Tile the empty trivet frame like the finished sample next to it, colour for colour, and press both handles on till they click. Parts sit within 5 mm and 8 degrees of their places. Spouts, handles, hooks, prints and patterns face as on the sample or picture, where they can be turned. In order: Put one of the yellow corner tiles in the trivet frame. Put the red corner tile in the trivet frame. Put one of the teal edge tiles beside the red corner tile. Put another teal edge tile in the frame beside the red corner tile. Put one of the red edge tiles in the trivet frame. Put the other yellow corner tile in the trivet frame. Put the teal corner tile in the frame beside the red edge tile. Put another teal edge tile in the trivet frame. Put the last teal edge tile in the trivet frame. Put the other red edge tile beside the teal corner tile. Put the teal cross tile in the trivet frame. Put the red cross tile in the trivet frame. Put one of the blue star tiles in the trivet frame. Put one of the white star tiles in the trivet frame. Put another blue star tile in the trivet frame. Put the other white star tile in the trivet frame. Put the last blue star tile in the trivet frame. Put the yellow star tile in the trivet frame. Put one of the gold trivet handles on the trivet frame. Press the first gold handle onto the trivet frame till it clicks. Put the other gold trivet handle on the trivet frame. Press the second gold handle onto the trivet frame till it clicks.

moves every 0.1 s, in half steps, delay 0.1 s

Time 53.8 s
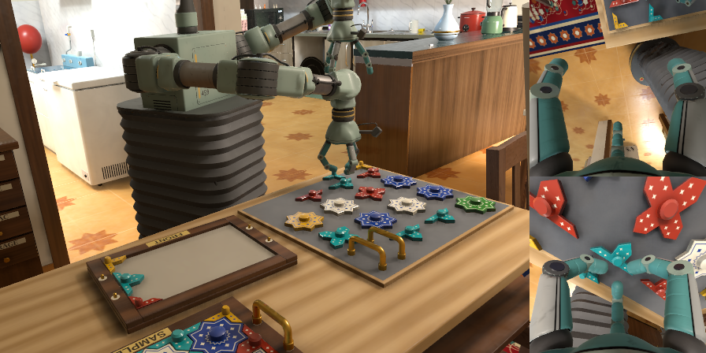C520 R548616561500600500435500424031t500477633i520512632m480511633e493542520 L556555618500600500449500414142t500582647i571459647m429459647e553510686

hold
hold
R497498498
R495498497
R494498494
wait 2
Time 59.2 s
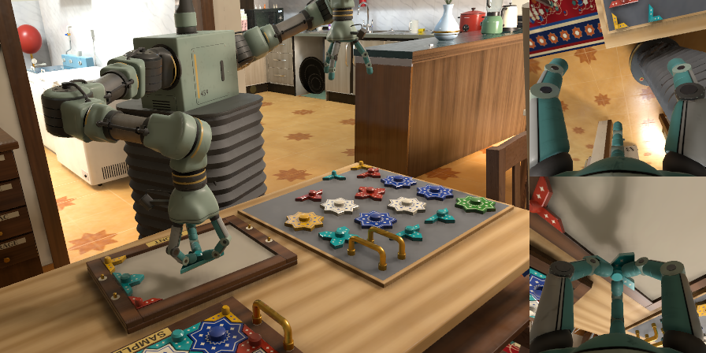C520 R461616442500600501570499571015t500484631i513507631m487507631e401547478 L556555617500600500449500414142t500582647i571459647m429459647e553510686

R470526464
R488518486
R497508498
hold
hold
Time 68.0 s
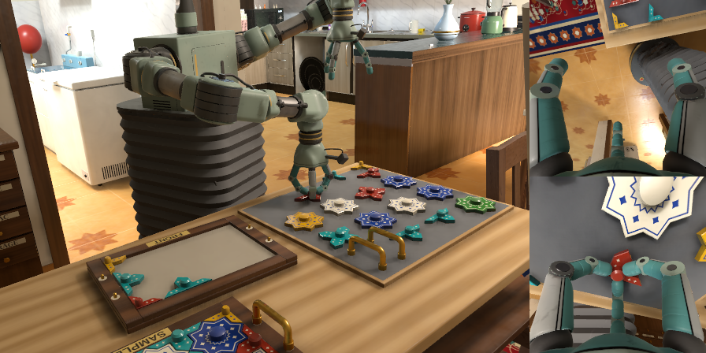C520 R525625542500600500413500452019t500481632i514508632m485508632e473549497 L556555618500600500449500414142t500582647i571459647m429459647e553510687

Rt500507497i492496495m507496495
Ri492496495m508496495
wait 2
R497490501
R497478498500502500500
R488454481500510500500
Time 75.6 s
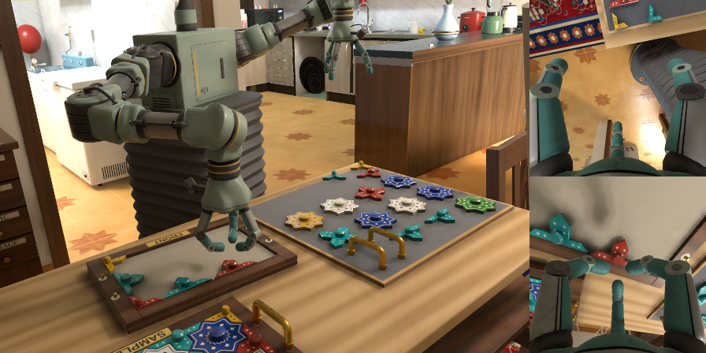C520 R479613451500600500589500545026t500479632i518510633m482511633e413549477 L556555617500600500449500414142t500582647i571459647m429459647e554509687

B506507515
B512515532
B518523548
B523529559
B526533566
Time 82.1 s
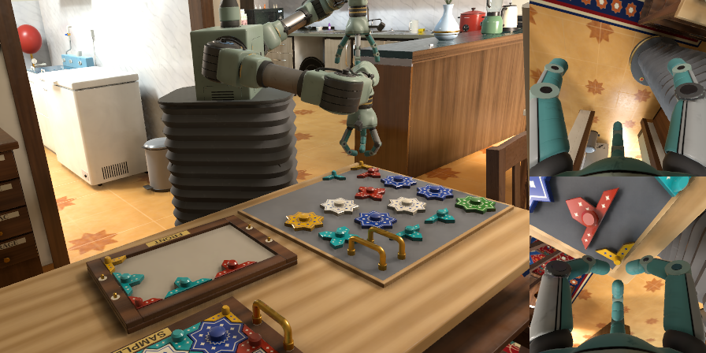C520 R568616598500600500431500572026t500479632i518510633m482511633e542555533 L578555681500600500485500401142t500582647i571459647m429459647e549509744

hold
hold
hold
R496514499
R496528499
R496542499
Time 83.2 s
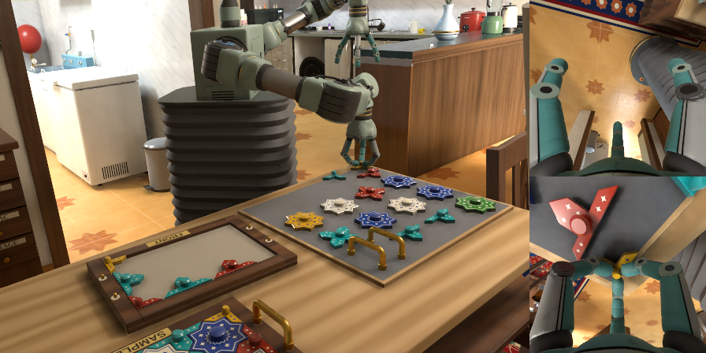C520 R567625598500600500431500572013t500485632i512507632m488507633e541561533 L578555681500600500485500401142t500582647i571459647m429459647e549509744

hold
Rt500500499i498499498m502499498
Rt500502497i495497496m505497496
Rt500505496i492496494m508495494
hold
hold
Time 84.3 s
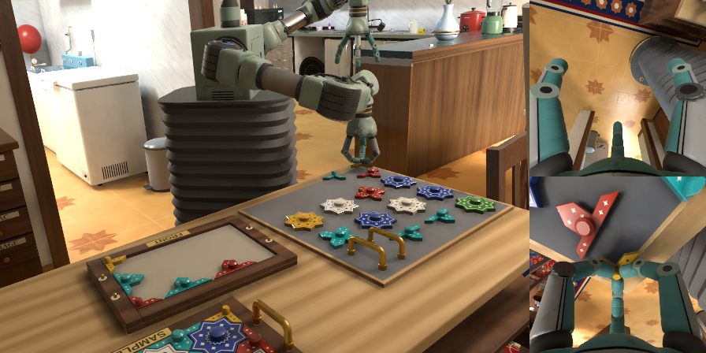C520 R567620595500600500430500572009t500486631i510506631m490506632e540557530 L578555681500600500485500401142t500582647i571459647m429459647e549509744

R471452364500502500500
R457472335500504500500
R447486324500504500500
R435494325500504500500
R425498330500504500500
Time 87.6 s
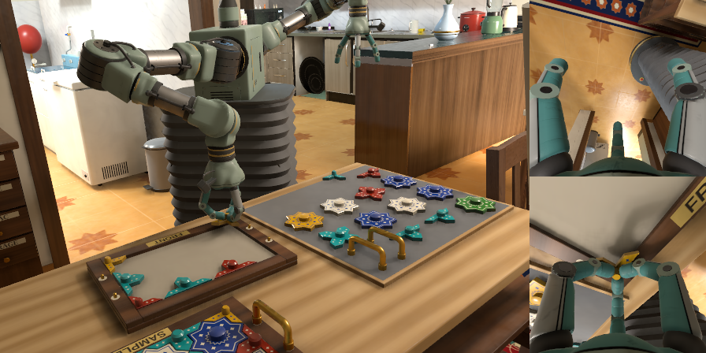C520 R472620501500600500438500579009t500486631i510506631m490506632e410529509 L577555680500600500485500401142t500582647i571459647m429459647e549509743

Ri494495496m507495495
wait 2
R498500499
R496502499
R496508499
R498512501
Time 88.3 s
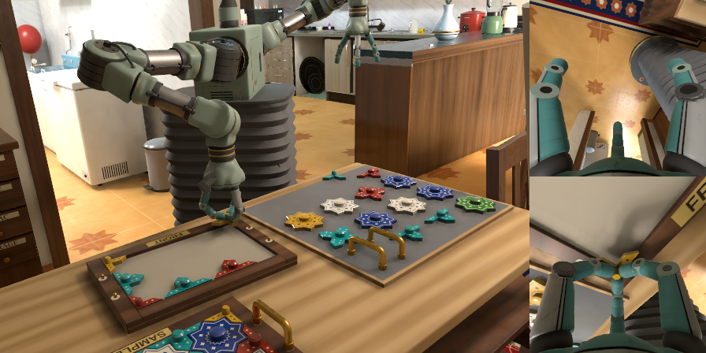C520 R472621501500600500438500579009t500486631i510505631m490505632e410529509 L577555680500600500485500401142t500582647i571459647m429459647e549509743

R498514506
R501512511t500503498i495497497m505496496
R501510511t500501499i498499499m502499499
R499504510t500499500i501500500m499500500
Rt500498500i502501500m498501500
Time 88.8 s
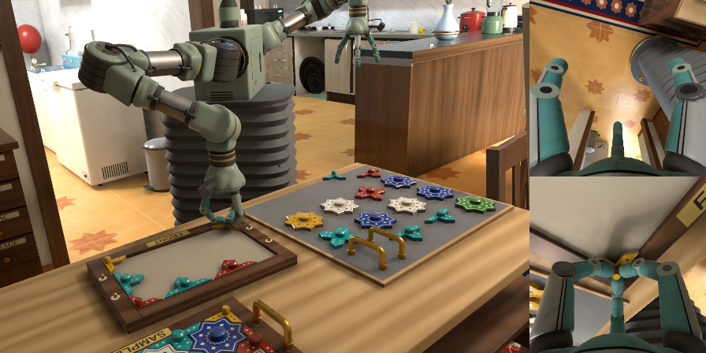C520 R472624501500600500438500579010t500485632i511505632m490506632e411530508 L577555680500600500485500401142t500582647i571459647m429459647e549509743

R498500506t500497500i503502500m497502500
Ri502502500
hold
hold
hold
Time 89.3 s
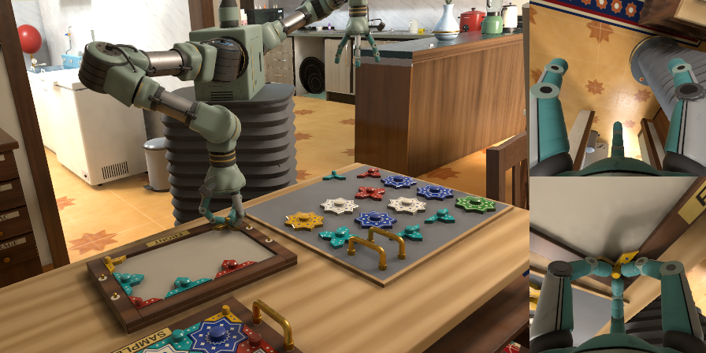C520 R472624502500600500438500579016t500482631i513507631m487507632e411530508 L577555680500600500485500401142t500582647i571459647m429459647e549509743

R498488501
R501474502t500499501
R521454506i502501501m499501500
R549442512501496498500t500497501i504503501m495503501
R593448525501490498500i504503501e567512455
R629462538500484500500e606528431
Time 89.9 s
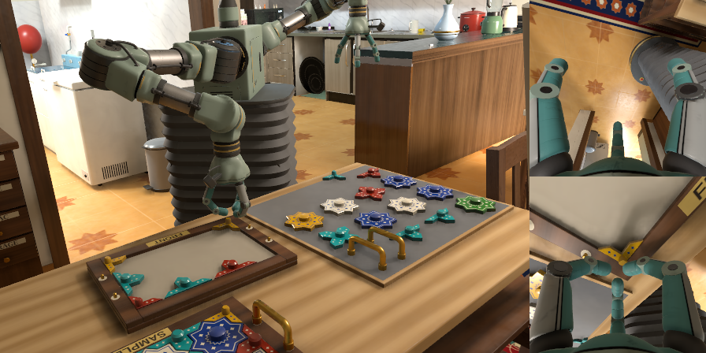C520 R477617503500600500438500578021t500480632i516509632m484509632e412529508 L577555680500600500485500401142t500582647i571459647m429459647e549509743

R654478551500482500500
R662488566500480500500i501501500
R659494582500480500500
R651496597501478498500
R640496612501478498500
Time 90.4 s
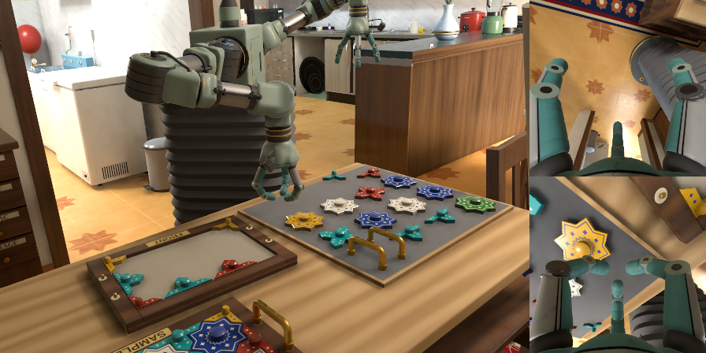C520 R510614516500600500427500568026t500479632i518510633m482510633e447537492 L578555680500600500485500401142t500582647i571459647m429459647e549509743

R628496623501478498500
R614498636500478500500
R603498647500480500500e702540522
R587498657501478498500e700534542
R572496665501478498500
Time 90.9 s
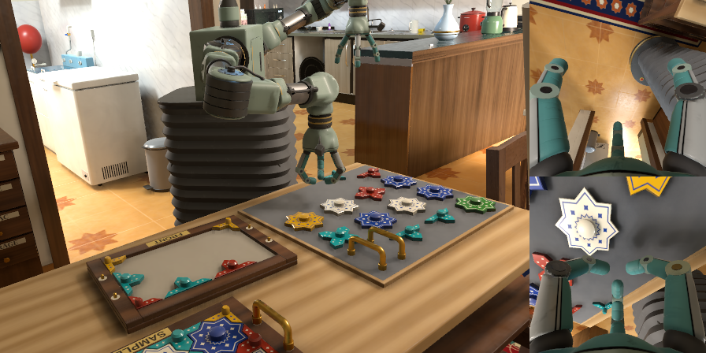C520 R534614543499600500417499556026t500479632i518511633m482510633e487546492 L578555680500600500485500401142t500582647i571459647m429459647e549509744

R559496669501478498500
R545498667500480500500
R530504646500486500500
R517510618
R508512573501496498500
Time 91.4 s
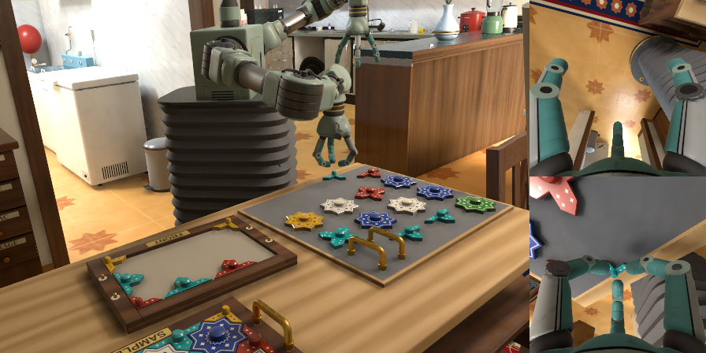C520 R544615574500600500411500546026t500479632i518511633m482510633e520553509 L578555681500600500485500401142t500582647i571459647m429459647e549509744

R501510538
R499506512
R498504501
hold
hold
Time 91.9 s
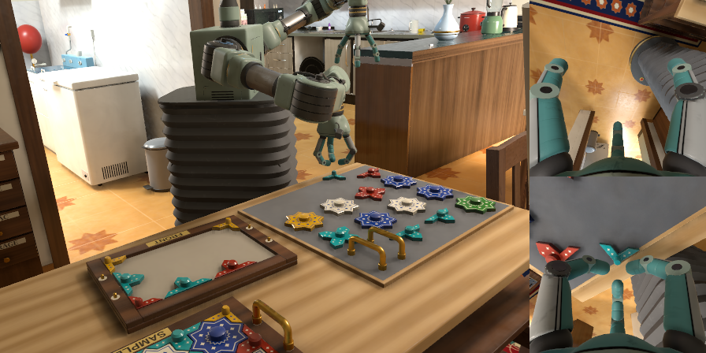C520 R544617579500600500411500545026t500479632i518511633m482510633e524555512 L577555680500600500485500401142t500582647i571459647m429459647e549509744

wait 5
R498498499
hold
hold
R496514499
R496530499
R496542499
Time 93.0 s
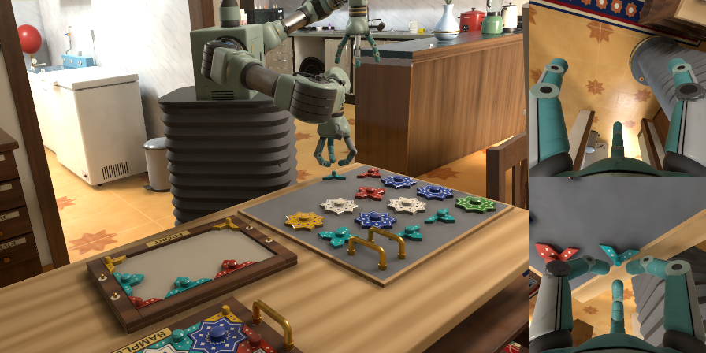C520 R544619579501600500411500545026t500479632i518511633m482510633e523556512 L578555681500600500485500401142t500582647i571459647m429459647e549509744

R496544499t500504500i496498500m504498500
R498534501t500505500i491495500m505497500
R498524501t500505500i496497500
R498510501500500500500t500504500i495497500m505497500
Rt500504500i497498500m505497500
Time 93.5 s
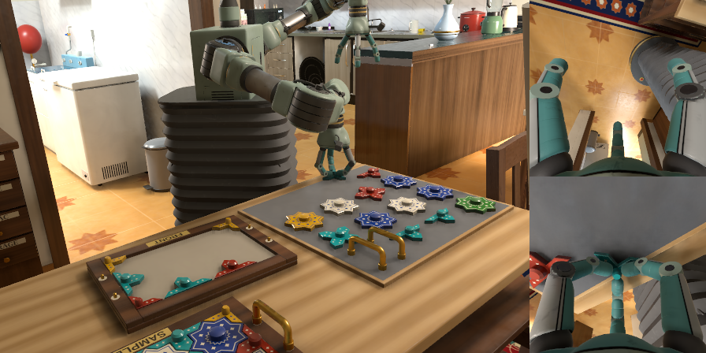C520 R544625579500600500411500545014t500485632i512507632m486508633e523560512 L577555681500600500485500401142t500582647i571459647m429459647e549509744

R498502499m500500499
Rt500500499i498499498m503498497
Rt500502498i496498497m505497496
Rt500502498i496497497m505497497
Rt500504498i495497497m506497497
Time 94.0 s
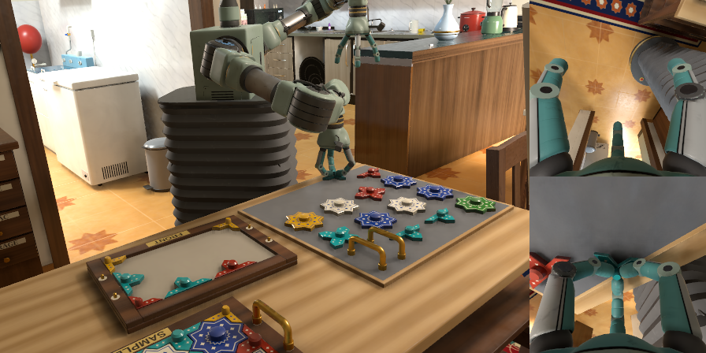C520 R544625579500600500411500545009t500486631i510506631m489506631e523560512 L578555681500600500485500401142t500582647i571459647m429459647e549509744

Ri494496497
R498496499t500504498m507496496
R498486499t500505498i493496496
R497468489500502500500i493495495m508496495
R494446471500506500500t500503498i495497497m505497497
R488438436500520500500
R480444392500538500500
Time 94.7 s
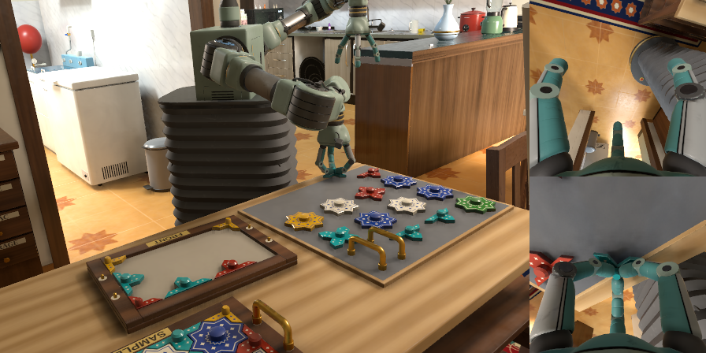C520 R544620576500600500412500547009t500486632i510505632m489506632e520556509 L578555681500600500485500401142t500582647i571459647m429459647e549509744

R471462356500556500500
R463478335500566500500
R457490329500570500500
R452496330500570500500
R448498330500570500500
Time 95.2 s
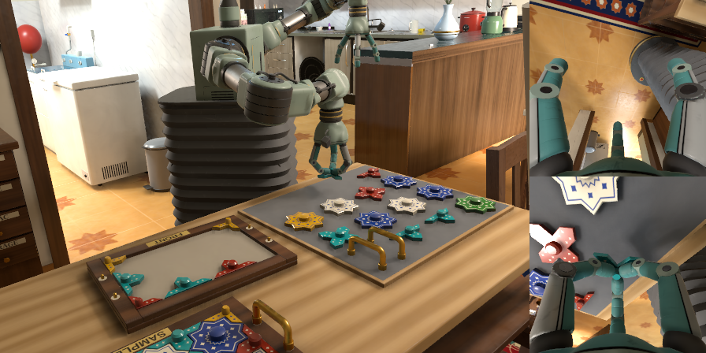C520 R538614547500600500437500578009t500486632i510505632m489506632e488549493 L577555680500600500485500401142t500582647i571459647m429459647e549509744

R443496333498570499500
R436496333498572499500
R431496336498572499500
R427496337500572500500
R424496340499570502500i496496496e397466509
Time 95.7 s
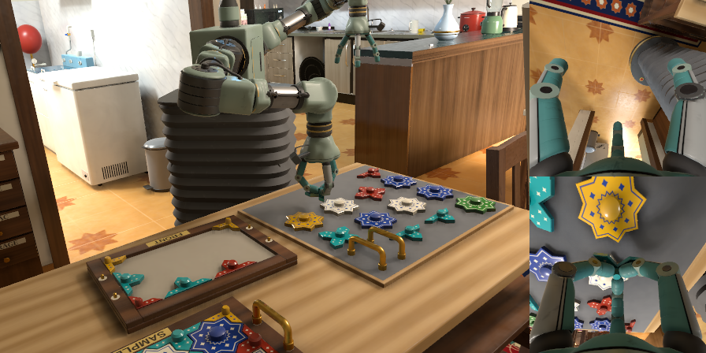C520 R526615513500600500482500598009t500486632i510505632m489506632e458540490 L577555680500600500485500401142t500582647i571459647m429459647e549509744

R419496343498570501500e409472513
R414498345498570501500e421478514
R409498348498570499500e433480516
R406500351498570499500e444484515
R411510370498558499500e464492510
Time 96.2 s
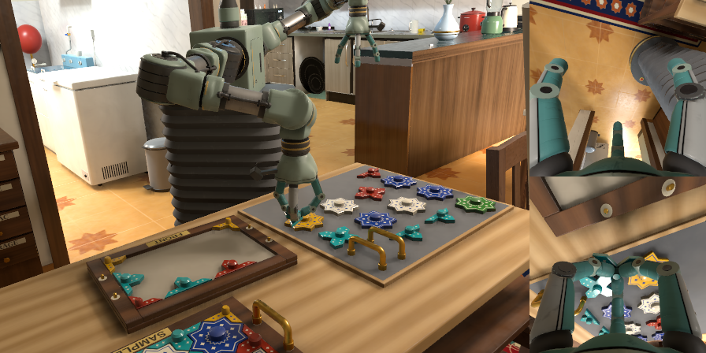C520 R510615481500600500531500595009t500486632i511505631m490506631e442535493 L577555680500600500485500401142t500582647i571459647m429459647e549509743

R426520397498540499500e477502506
R449528431e496506501
R471524462
R487518486
R494510498500502500500
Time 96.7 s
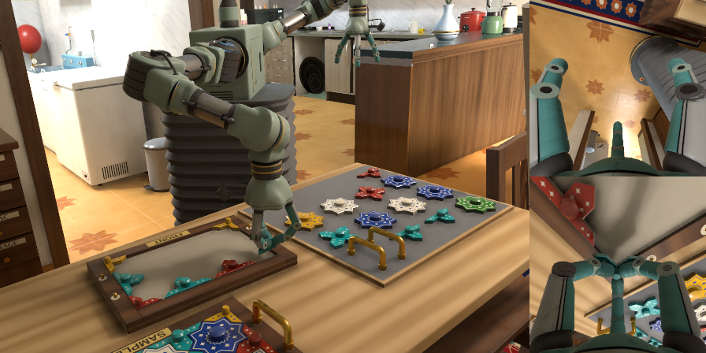C520 R498619463500600500551500586009t500486632i511505631m490506631e439535494 L577555680500600500485500401142t500582647i571459647m429459647e549509744

hold
hold
Ri495497497m504496497
hold
R499496502
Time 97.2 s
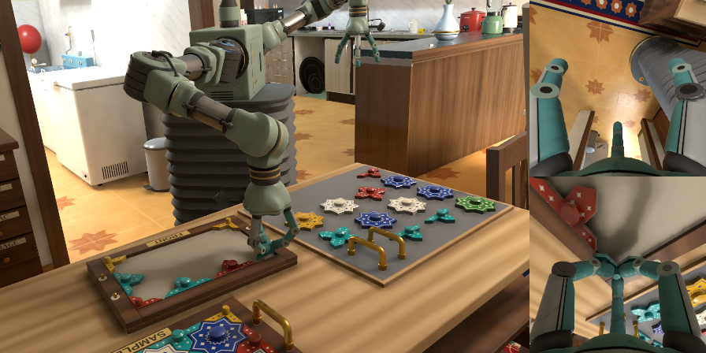C520 R497621463500600500552500585009t500486632i511505631m490505631e439535494 L577555680500600500485500401142t500582647i571459647m429459647e549509744

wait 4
R499496504
hold
hold
hold
R499496502
hold
hold
R499496504500504500500
R498498506500508500500
R500500508500508500500
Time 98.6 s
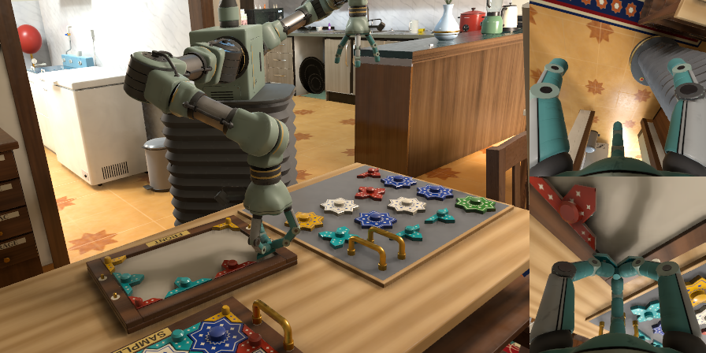C520 R498620464500600500553500585009t500486632i511505631m489505631e439535494 L577555680500600500485500401142t500582647i571459647m429459647e549509744

R498502506500508500500
R499506504
R499510504
R504512501
R508512502t500503498i496498498m503497498
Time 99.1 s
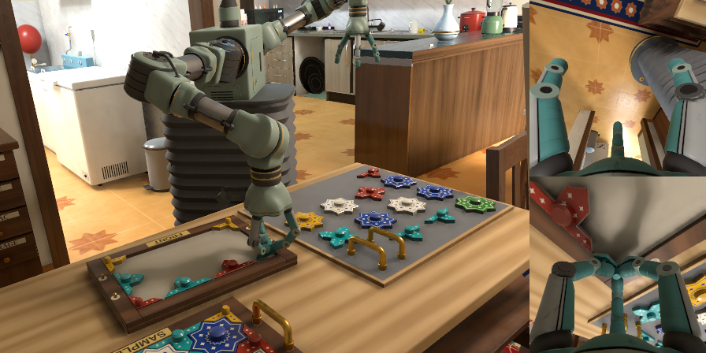C520 R498622464500600500556500583009t500486632i511505631m489505631e440535493 L577555680500600500485500401142t500582647i571459647m429459647e549509744

R508508500t500501499i499499499m501499499
R508504500t500499500i501500500m499500500
R504500501t500498500i502501500m498501500
Rt500497500i503502500m497502500
hold
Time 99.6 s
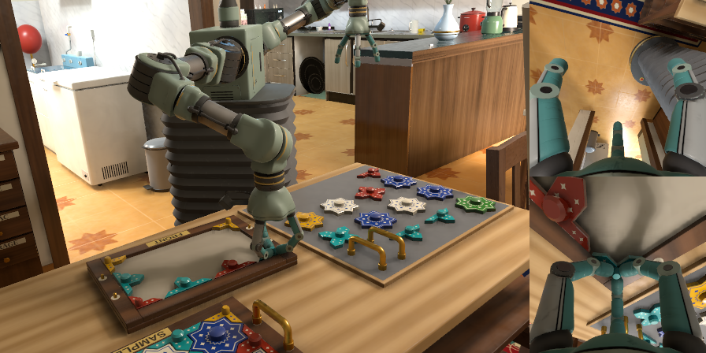C520 R499624464500600500556500583012t500484632i512505632m488506632e442536493 L577555680500600500485500401142t500582647i571459647m429459647e549509744

Rt500498500
Rt500498501
hold
R498492501i501501501
R498482501
R507460504498496499500
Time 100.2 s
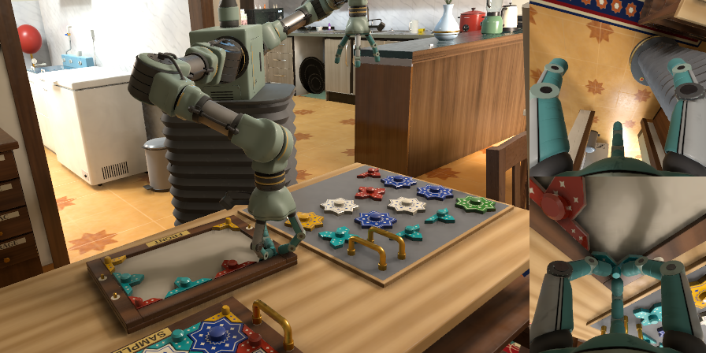C520 R500623464500600500556500583017t500481632i514507632m486507632e442536493 L577555680500600500485500401142t500582647i571459647m429459647e549509743

R524432511498488499500t500501500i501501500m499501500
R559420526500470500500t500495500i506504500m494504500
R606426544500444500500i506505501m494504501
R646448557500422500500
R670472567500410500500t500499501
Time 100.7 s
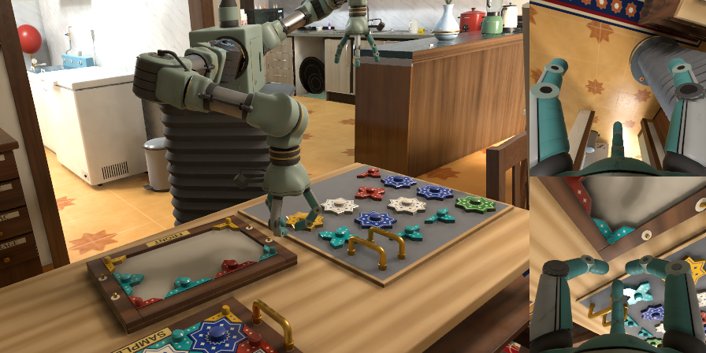C520 R514611469500600500533500594029t500477632i520511632m481511632e448536491 L577555680500600500485500401142t500582647i571459647m429459647e549509744

R678488569500404500500
R679494571500404500500
R679496571498404499500e672536509
R681496572498404499500e681526524
R681494572498402499500e680512538
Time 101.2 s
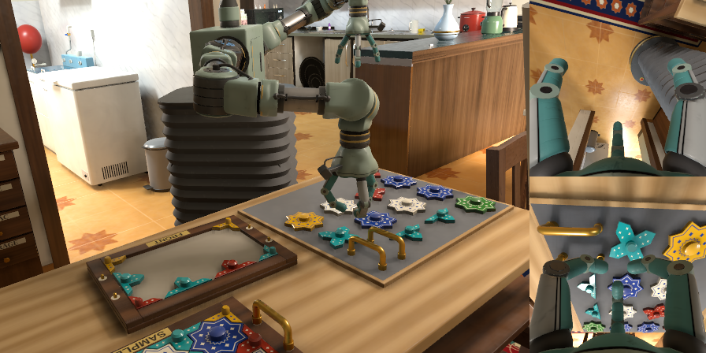C520 R550610483500600500468500595030t500477633i520512633m480511633e480544491 L578555680500600500485500401142t500582647i571459647m429459647e549509744

R681494572499402498500e682510554
R681496572501402498500
R679502571501404498500
R661514564498416499500
R627532552498440499500
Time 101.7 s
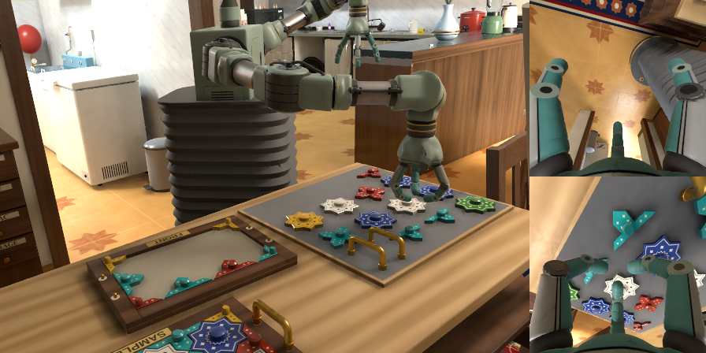C520 R584610495500600501419499559030t500477633i520512633m480511633e510546501 L578555680500600500485500401142t500582647i571459647m429459647e549509744

R582538534499466498500
R541532518
R514518508
R501506502
R498502501498500499500
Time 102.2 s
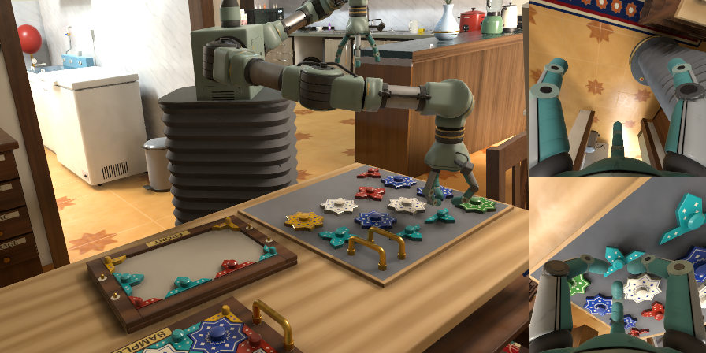C520 R598616501500600501409500541030t500477633i520512633m480511633e528549515 L577555680500600500485500401142t500582647i571459647m429459647e549509744

hold
hold
hold
hold
hold
hold
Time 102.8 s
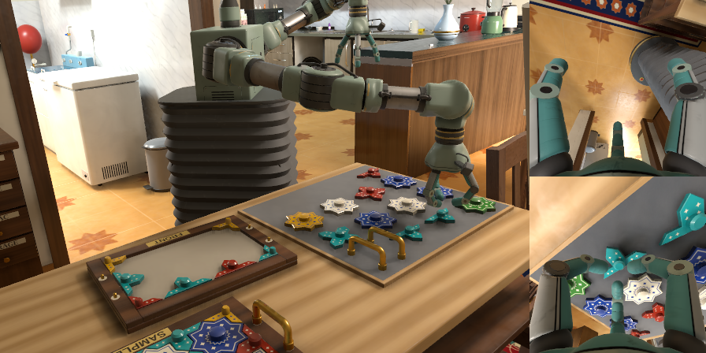C520 R598617501500600500409500541030t500477633i520512633m480511633e529549515 L578555680500600500485500401142t500582647i571459647m429459647e549509744

hold
R496496501
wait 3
R494512505
R491528508
R489540509
R491542508t500505500i496498500m504498500
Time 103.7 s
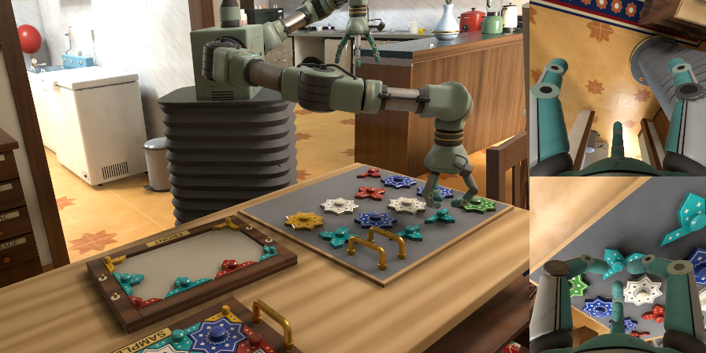C520 R597620501500600500409500541030t500477633i520512633m480511633e528551515 L578555680500600500485500401142t500582647i571459647m429459647e549509744

R494532507t500506500
R496522505t500506500i495497500m505498500
Rt500504500i495497500m505497500
Rt500501500i496497500m504497500
Rt500500499i499499499m501499499
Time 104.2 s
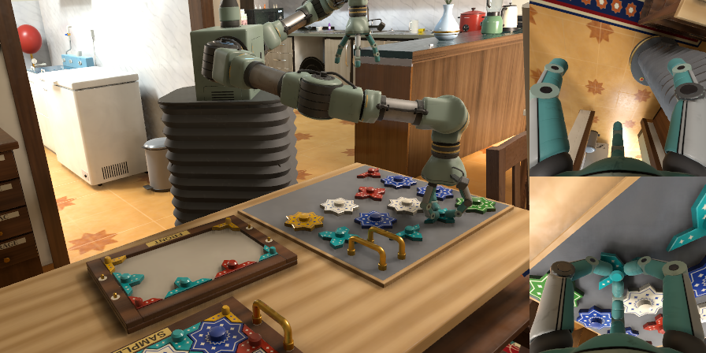C520 R597625502500600500409500541018t500483633i514508633m485509633e528553515 L577555680500600500485500401142t500582647i571459647m429459647e549509744

R496502501t500502497i497498496m504497496
Rt500505496i494497495m507496495
Rt500506497m508495495
Ri494497497
hold
R496494501
R496484501
